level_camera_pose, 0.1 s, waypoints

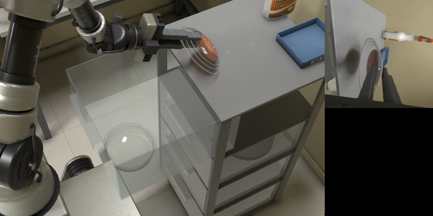R 79 950 904, 90 35 28, 33 -94 10, 16. Camera 1269, -1 81 58, 100 1 0
R520737476590535528533406510016

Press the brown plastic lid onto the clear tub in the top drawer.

hold
